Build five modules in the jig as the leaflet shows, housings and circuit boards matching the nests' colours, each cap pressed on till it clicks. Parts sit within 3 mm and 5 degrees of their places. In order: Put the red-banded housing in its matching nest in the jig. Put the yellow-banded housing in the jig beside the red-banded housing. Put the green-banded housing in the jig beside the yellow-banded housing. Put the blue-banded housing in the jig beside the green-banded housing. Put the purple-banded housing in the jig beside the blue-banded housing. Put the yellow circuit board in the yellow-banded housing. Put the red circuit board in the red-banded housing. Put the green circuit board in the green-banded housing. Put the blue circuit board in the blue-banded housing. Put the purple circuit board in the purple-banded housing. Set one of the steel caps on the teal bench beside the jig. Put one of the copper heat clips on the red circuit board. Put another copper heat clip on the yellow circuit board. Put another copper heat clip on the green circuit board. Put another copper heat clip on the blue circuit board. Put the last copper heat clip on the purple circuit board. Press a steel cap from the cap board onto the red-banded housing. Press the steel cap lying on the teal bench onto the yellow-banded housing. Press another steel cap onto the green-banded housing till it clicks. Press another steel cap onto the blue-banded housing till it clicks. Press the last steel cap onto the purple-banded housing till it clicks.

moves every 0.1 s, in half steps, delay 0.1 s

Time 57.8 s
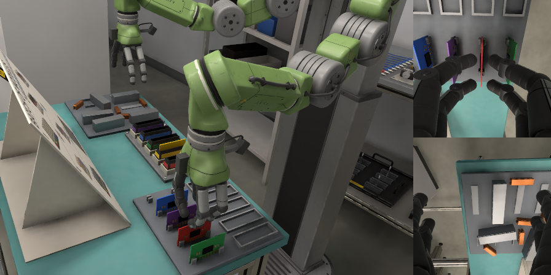C530 R450611530500600500554500416126t518426647i518574647m482574647r482426647e523568546 L506617379500600500552500414013t518514647i518486646m482485647r482514647e561568432

L500526500
L500514500500500500500
L501506502
hold
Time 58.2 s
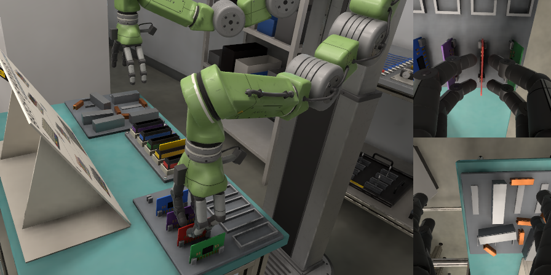C530 R450611530500600500554500416126t518426647i518574647m482574647r482426647e523568546 L506622379500600500552500415013t518514647i518486646m482485647r482514647e561569432

hold
hold
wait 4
Lt500495500i500504500m500505500r500495500
hold
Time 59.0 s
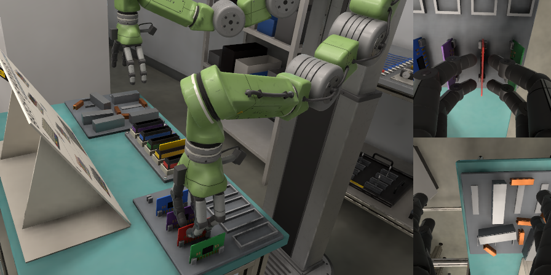C530 R450611530500600500554500416126t518426647i518574647m482574647r482426647e523568546 L506622379500600500552500415008t518512647i518487646m482488647r482512647e561569432

Lt500495500i500505500m500505500r500495500
Lt500495500i500505500m500505500r500495500
Lt500495500i500505500m500505500r500495500
Li500505500m500505500r500495500
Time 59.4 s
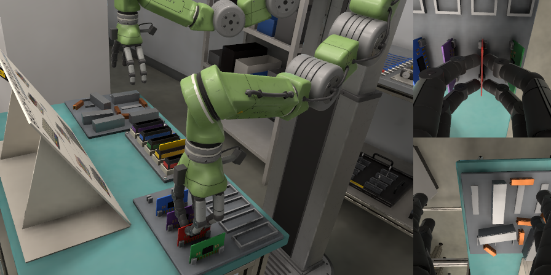C530 R450611530500600500554500416126t518426647i518574647m482574647r482426647e523568546 L506622379500600500552500415000t518507647i518491647m482492647r482508647e561569432

Lt500494497i500509496m500509496r500491496
Lt500482489i500526484m500526484r500474484
Lt500472481i500539471m500539470r500461470
Lt500470478i500541467m500541466r500459466
L501484502t500471480m500541468r500460468
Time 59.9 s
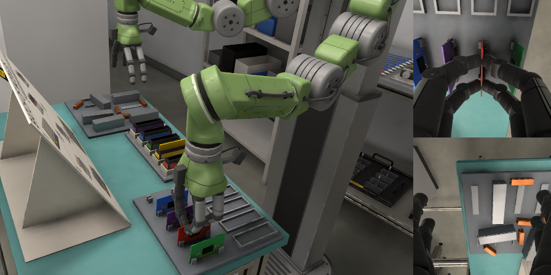C530 R450611530500600500554500416126t518426647i518574647m482574647r482426647e523568546 L506622379500600500552500415000t518505646i518494646m482494646r482505646e561569432

L501460502i500540468
L500444512
L498436530502500499500
L492448562502500496500
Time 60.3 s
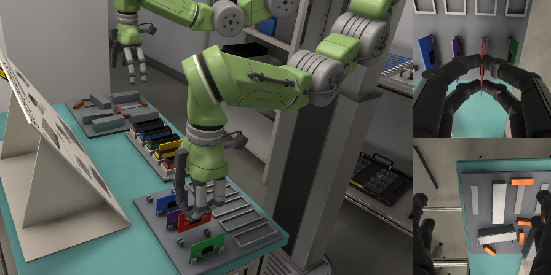C530 R450611530500600500554500416126t518426647i518574647m482574647r482426647e523568546 L505611382500600500552500415000t518505645i518494646m482494646r482505646e561566433

L486476597
L482496621504498495500
L480500629505498492500
L478500633505500492500
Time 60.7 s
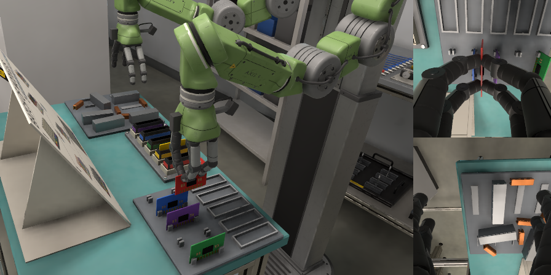C530 R450611530500600500554500416126t518426647i518574647m482574647r482426647e523568546 L501608406503600501553499415000t518505645i518494646m482494646r482505646e562567445

L479500634506500494500
L483500622
L487500598504498495500
L492506569
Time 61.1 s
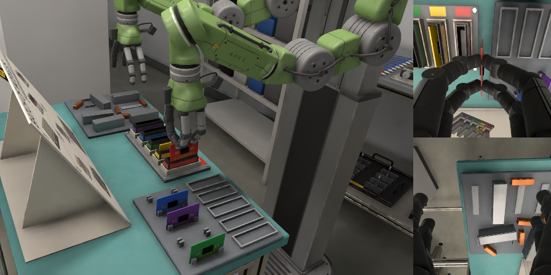C530 R450611530500600500554500416126t518426647i518574647m482574647r482426647e523568546 L497608432507600503554499416000t518505645i518494646m482494646r482505646e562567455

L496514535
L500514512
L501506502
hold
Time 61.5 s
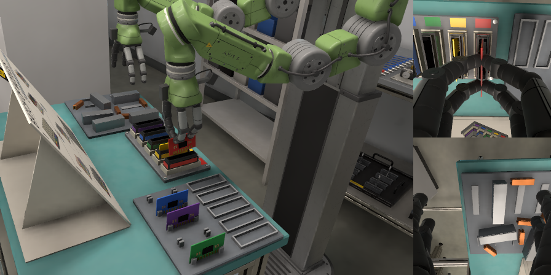C530 R450611530500600500554500416126t518426647i518574647m482574647r482426647e523568546 L496610437508600504554499416000t518505645i518494646m482494646r482505646e562569456

hold
L505506497506502501500
L504512495507504503500
L501514494
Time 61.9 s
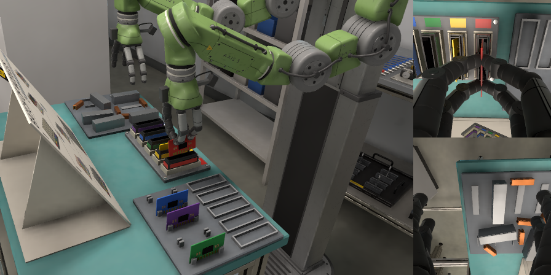C530 R450611531500600500554500416126t518426647i518574647m482574647r482426647e523568546 L496612436507600507553502415000t518505645i518494646m482494646r482505646e563570455

L498516497e498506497
L502520499498500504500e508510502
L507524503495500508500e521520510
L510524505495500510500
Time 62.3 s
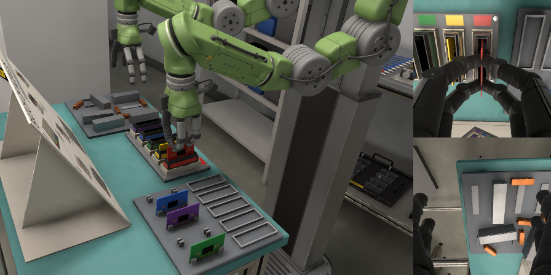C530 R450611530500600500554500416126t518426647i518574647m482574647r482426647e523568546 L496617436504600506552503415000t518505645i518494646m482494646r482505646e565573456

L509522504495500510500
L507518503495500508500
L503510501
L503504501
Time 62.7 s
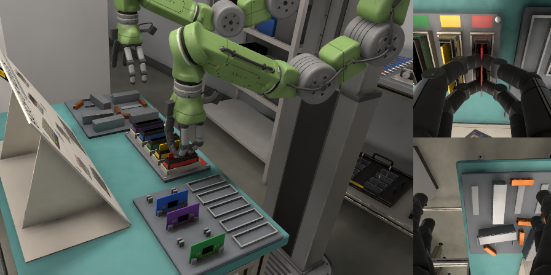C530 R450611530500600500554500416126t518426647i518574647m482574647r482426647e523568546 L497621436499600503552503415000t518505645i518494646m482494646r482505646e569578458

hold
L503500501
hold
Lt500478487i500533478m500533478r500468479
Lt500492496i500513494m500513494r500488494
Lt500501500i500499500m500500501r500501500
Lt500501500m500499500
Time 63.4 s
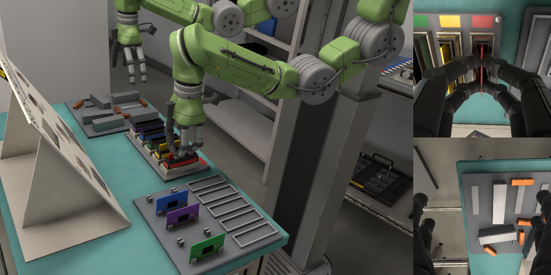C530 R450611530500600500554500416126t518426647i518574647m482574647r482426647e523568546 L497621436499600503552503415000t518505646i518493646m482494646r482506646e569578458

Lt500501500i500499500m500499500r500501500
Lt500501499i500499499m500498499r500501499
Lt500505500i500495500m500494500r500506500
Lt500507500i500494500m500492500r500507500
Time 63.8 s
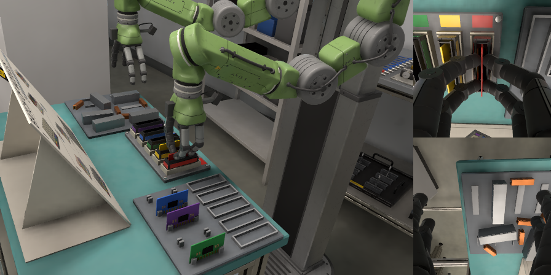C530 R450611530500600500554500416126t518426647i518574647m482574647r482426647e523568546 L497621436499600503552503415003t518509646i518490646m482491646r482508645e569578458

Lm500492501r500508501
Li500498500m500496500r500508501
L502496499m500499500r500503501
L502478499m500501500r500499500
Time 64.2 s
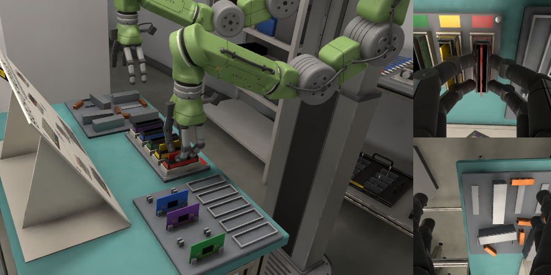C530 R450611530500600500554500416126t518426647i518574647m482574647r482426647e523568546 L497621436499600503552503415013t518514646i518486646m482485646r482517646e569578458

L503462498r500498500
L506466484
L510478463
L517490430
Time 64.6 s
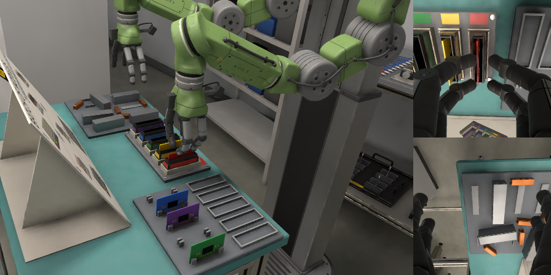C530 R450611531500600500554500416126t518426647i518574647m482574647r482426647e523568546 L498614432499600503552503415013t518515646i518486646m482485646r482515646e568574456

L523496402499500498500
L528500383
L529500375497500499500
L530498376
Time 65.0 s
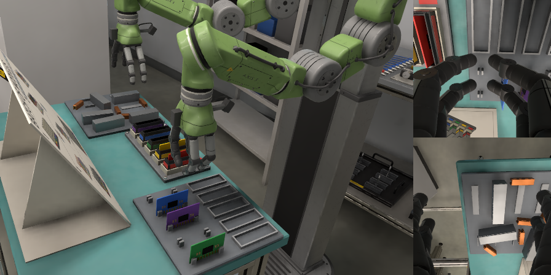C530 R450611530500600500554500416126t518426647i518574647m482574647r482426647e523568546 L503614408500600503552502415013t518515646i518486646m482485646r482515646e566572447

L530498376
L530498376496500500500
L526498381
L524498400
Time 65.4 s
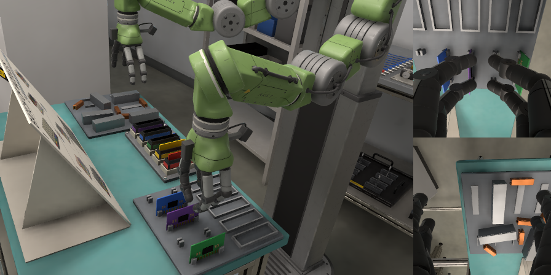C530 R450611530500600500554500416126t518426647i518574647m482574647r482426647e523568546 L509614381500600502552502415013t518515646i518486646m482485646r482515646e563567433

L518498424496498500500
L511504458
L505510485
L502508499
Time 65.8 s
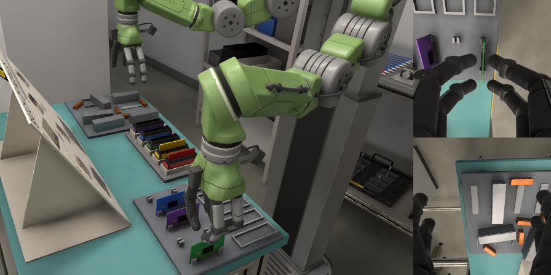C530 R450611530500600500554500416126t518426647i518574647m482574647r482426647e523568546 L512616369500600501553500415013t518515646i518486646m482485646r482515646e563565426

hold
hold
hold
L503514501
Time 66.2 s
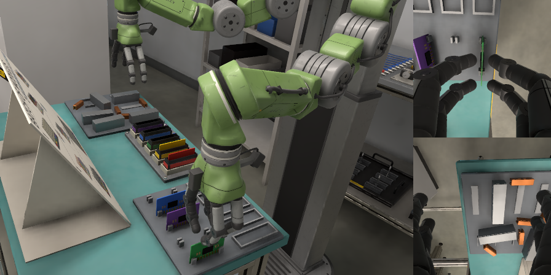C530 R450611530500600500554500416126t518426647i518574647m482574647r482426647e523568546 L512616369500600500553500415013t518515646i518486646m482485646r482515646e563565426

L503528501e500504500
L503526501
L502516503
L502508503
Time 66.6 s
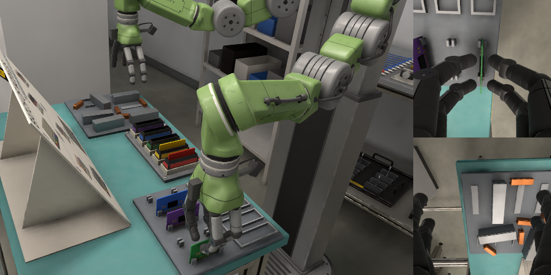C530 R450611530500600500554500416126t518426647i518574647m482574647r482426647e523568546 L512621369500600500553500415013t518515646i518486646m482485646r482515646e563567427

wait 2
Lt500499500i500502500m500502500r500498500
Lt500496500i500504500m500504500r500496500
Lm500504500
Lt500496500i500504500m500504500r500496500
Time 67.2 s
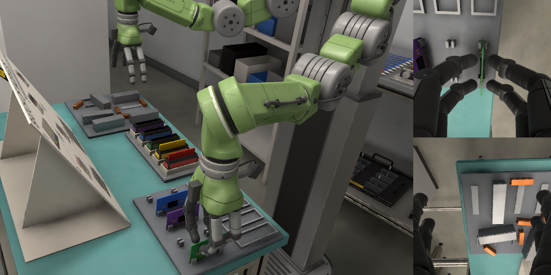C530 R450611530500600500554500416126t518426647i518574647m482574647r482426647e523568546 L512622369500600500553500415008t518512646i518488646m482488646r482512646e563567427

Lt500496500i500504500m500504500r500496500
Li500504500m500504500r500496500
Lt500496500i500504500m500505500r500496500
Lt500498500i500502500r500495500
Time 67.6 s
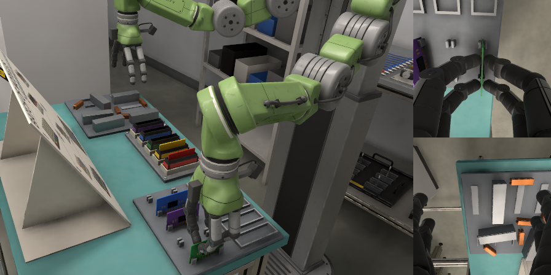C530 R450611530500600500554500416126t518426647i518574647m482574647r482426647e523568546 L512622369500600500553500415000t518508646i518492647m482492647r482508647e563567427

Lt500490495i500516492m500516492r500484492
Lt500479487i500532479m500531479r500469479
L501496502t500471480i500541467m500542466r500459467
L501478502i500540468m500540467r500461468
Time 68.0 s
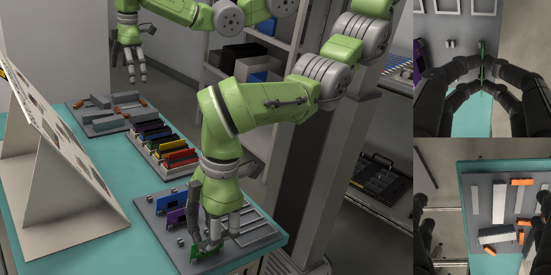C530 R450611530500600500554500416126t518426647i518574647m482574647r482426647e523568546 L512622369500600500553500415000t518505645i518494645m482494646r482505645e563567427

L502456503i500540469m500540468r500461469
L498440515
L492434531502500499500t500473482
L482454561
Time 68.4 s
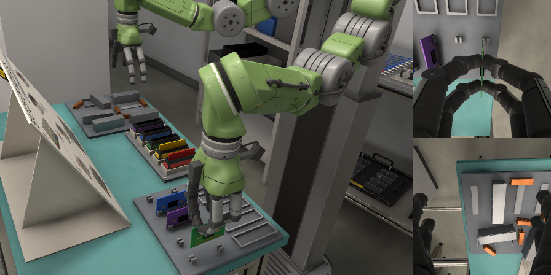C530 R450611530500600500554500416126t518426647i518574647m482574647r482426647e523568546 L511610373500600500553500415000t518505645i518494645m482494645r482505645e563563428

L471480589502500496500
L467496609
L465498617502500496500
L465500620504500495500
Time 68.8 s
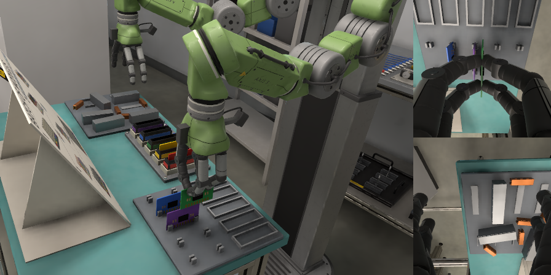C530 R450611530500600500554500416126t518426647i518574647m482574647r482426647e523568546 L504607395502600500553499415000t518505645i518494645m482494645r482505645e562565439

L464500618
L464500618505500497500
L464500618505500497500
L465500620502500496500
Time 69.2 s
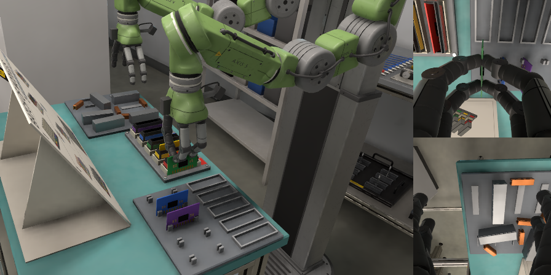C530 R450611530500600500554500416126t518426647i518574647m482574647r482426647e523568546 L495608420504600502553500415000t518505645i518494645m482494645r482505645e560566450

L465500620502500496500
L465500617503500498500
L466500611503500498500
L472498591503500498500
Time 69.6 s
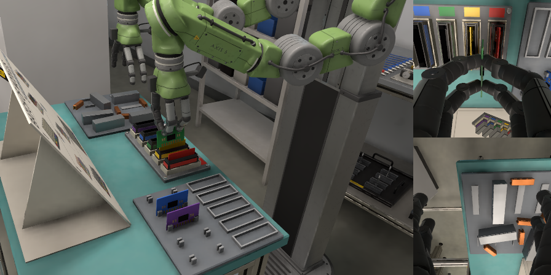C530 R450611530500600500554500416126t518426647i518574647m482574647r482426647e523568546 L487608446507600503553499415000t518505645i518494645m482494645r482505645e556567459

L482502566
L492512536503498501500
L499516513
L502512503503500501500
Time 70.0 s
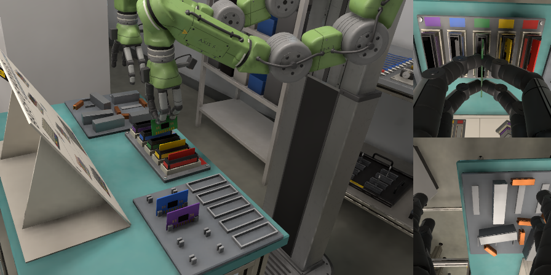C530 R450611531500600500554500416126t518426647i518574647m482574647r482426647e523568546 L484610456508600504554499416000t518505645i518494645m482494645r482505645e553568462

hold
hold
hold
L505502497502502503500
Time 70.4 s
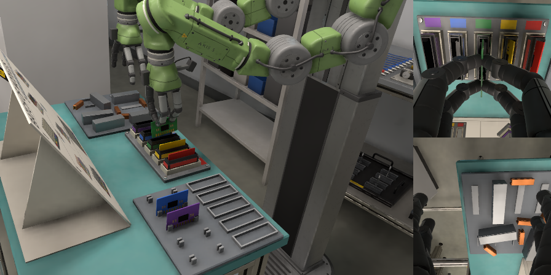C530 R450611530500600500554500416126t518426647i518574647m482574647r482426647e523568546 L484611456508600505554500416000t518505645i518494645m482494645r482505645e553569462

L504508495505502504500
L501514494
L500516496e497504499
L502520499498500504500e508510502
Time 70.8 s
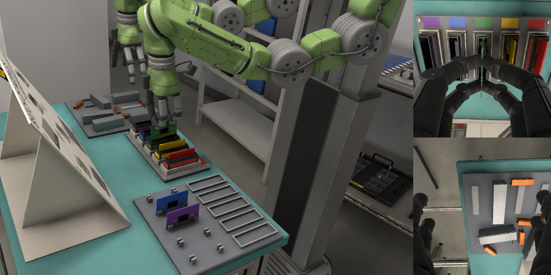C530 R450611530500600500554500416126t518426647i518574647m482574647r482426647e523568546 L484614455506600507553503415000t518505645i518494645m482494645r482505645e554571461

L506524501495500508500
L509524504494500509500
L510522505494500509500
L507516503495500508500
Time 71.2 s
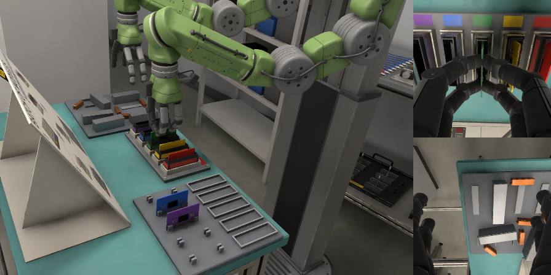C530 R450611531500600500554500416126t518426647i518574647m482574647r482426647e523568546 L485619456501600503553502415000t519505645i518494645m482494645r482505645e559576463

L504510500
hold
hold
hold
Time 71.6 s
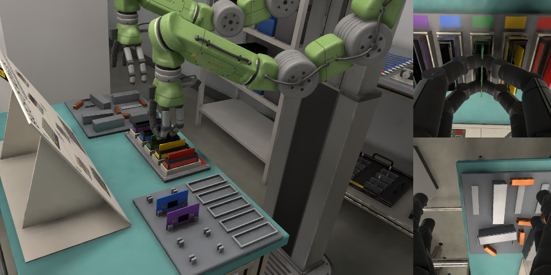C530 R450611530500600500554500416126t518426647i518574647m482574647r482426647e523568546 L485621455499600502553502415000t519505645i518494645m482494645r482505645e560577463

L503500501
hold
Lt500479487i500532479m500532478r500469479
Lt500493496i500512494m500512494r500488494
Lt500501500i500500501m500500501r500500501
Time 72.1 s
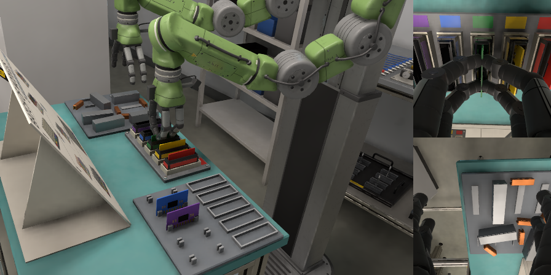C530 R450611530500600500554500416126t518426647i518574647m482574647r482426647e523568546 L485621456499600502553502415000t519506645i518494645m482494646r482506646e560578463

Lt500501500i500499500m500499500r500501500
Lt500501500i500498500m500499500r500501500
Lt500501499i500498499m500498499r500501499
Lt500504500i500496500m500495500r500505500
Lt500506500i500495500m500493500r500507500
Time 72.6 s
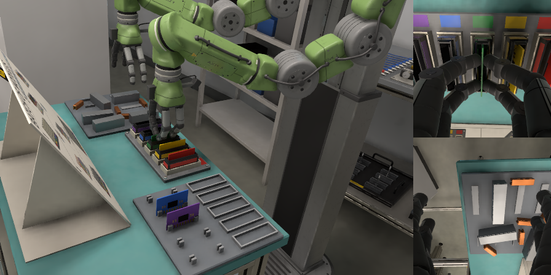C530 R450611530500600500554500416126t518426647i518574647m482574647r482426647e523568546 L485621456499600502553502415002t518509645i518491646m482491646r482508646e560578463

Lt500504501m500493501r500508501
Lt500502501m500497500r500507501
L502494499t500501501i500498501r500502501
L502478499r500499500
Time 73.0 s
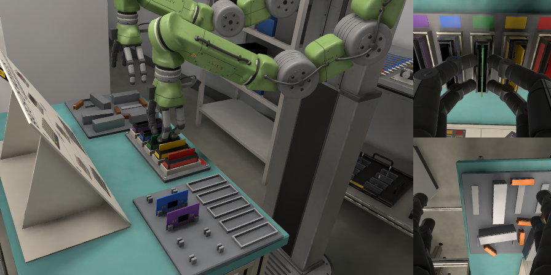C530 R450611530500600500554500416126t518426647i518574647m482574647r482426647e523568546 L485621456499600502553502415011t518514646i518486646m482485646r482516646e560577463

L504462495
L507466481r500499500
L509480459m500500501
L514492422
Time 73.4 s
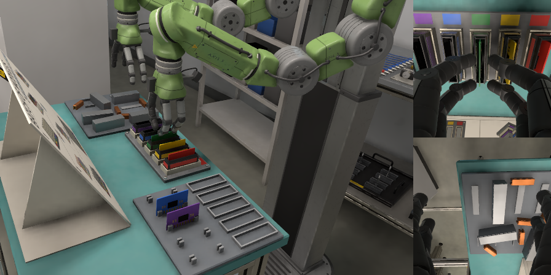C530 R450611531500600500554500416126t518426647i518574647m482574647r482426647e523568546 L485614453499600502553502415013t518514646i518485647m482485646r482515646e559574461

L518498391
L522500375497500499500
L524500371
L524498371497500499500
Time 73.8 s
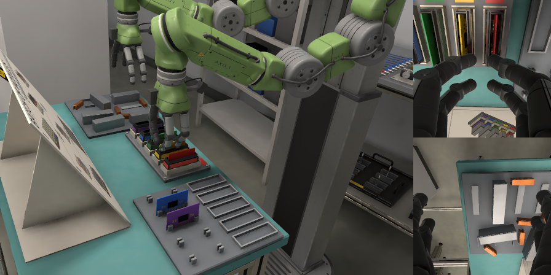C530 R450611530500600500554500416126t518426647i518574647m482574647r482426647e523568546 L489614428499600502552502415013t518514646i518485647m482485647r482515647e559573452

L524498373
L518496391497500499500
L516498417
L509506451
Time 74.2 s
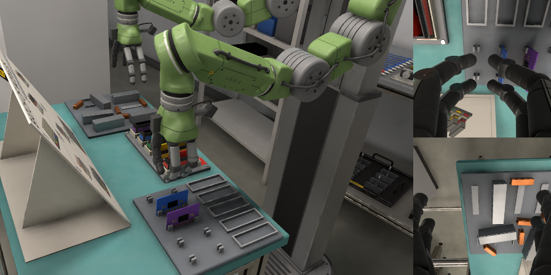C530 R450611530500600500554500416126t518426647i518574647m482574647r482426647e523568546 L493614403500600501552501415013t518514646i518485647m482485647r482515647e557569441

L505512482
L503508498
hold
L501498502
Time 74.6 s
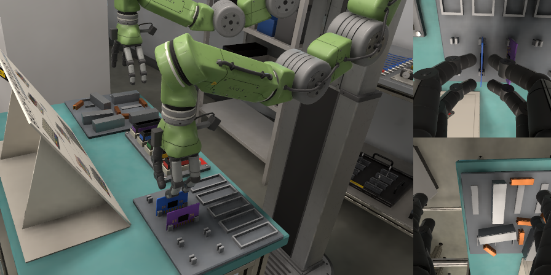C530 R450611530500600500554500416126t518426647i518574647m482574647r482426647e523568546 L494616398500600501552501415013t518514646i518485647m482485647r482515647e557570440

hold
L501502502
L501514502
L501526502498500501500
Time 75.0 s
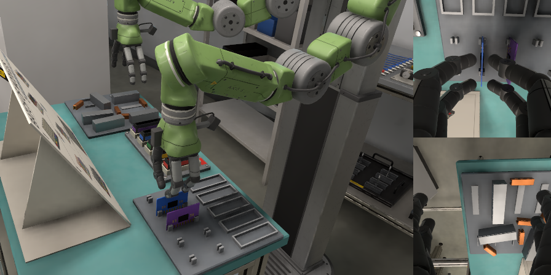C530 R450611530500600500554500416126t518426647i518574647m482574647r482426647e523568546 L494618398500600500552500415013t518514646i518485647m482485647r482515647e557570440

L500524500
L503516501
hold
hold
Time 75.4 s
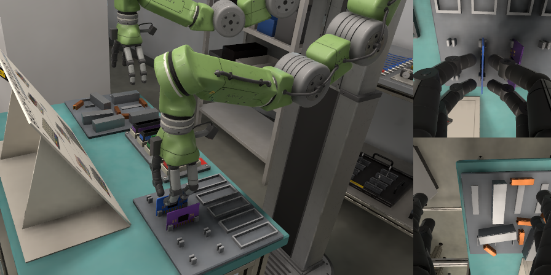C530 R450611530500600500554500416126t518426647i518574647m482574647r482426647e523568546 L494622398500600500552500415013t518514646i518485647m482485647r482515647e558572440

hold
Lt500495500i500505500m500506500r500495500
hold
Lt500495500i500506500m500506500r500495500
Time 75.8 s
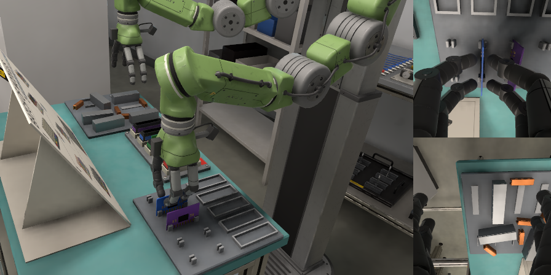C530 R450611530500600500554500416126t518426647i518574647m482574647r482426647e523568546 L494621398500600500552500415005t519510646i518489647m482490647r482511647e558572440

Lt500495500i500506500m500506500r500495500
Lt500495500i500506500m500505500r500495500
Lt500498500m500504499r500495500
Lt500489494i500518491m500518490r500484492
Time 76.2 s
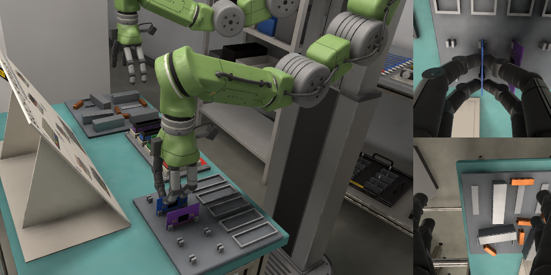C530 R450611530500600500554500416126t518426647i518574647m482574647r482426647e523568546 L494621398500600500552500415000t519507647i518493648m482493648r482508647e558572440

Lt500477486i500533477m500534477r500468479
Lt500469478i500542465m500543465r500459466
Lm500542466r500460467
L503486501t500471480i500541467r500460469
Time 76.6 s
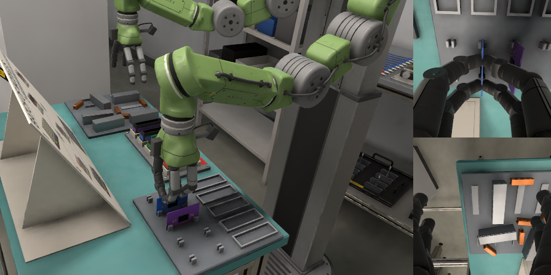C530 R450611530500600500554500416126t518426647i518574647m482574647r482426647e523568546 L494622398500600500552500415000t519505646i518494646m482495646r482506646e558572440

L503466501r500461469
L499446510
L494434525501500497500
L489444554
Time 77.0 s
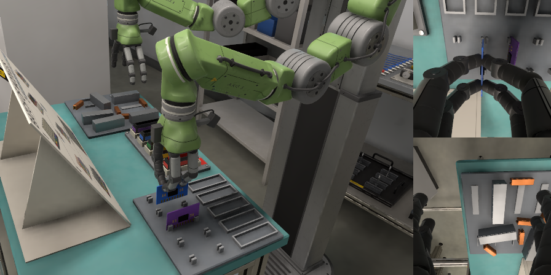C530 R450611530500600500554500416126t518426647i518574647m482574647r482426647e523568546 L493611401500600500552500415000t519505646i518494646m482495646r482506646e557568441

L482470587502500496500
L475492610504500495500
L471498623504500495500
L472500627504500495500
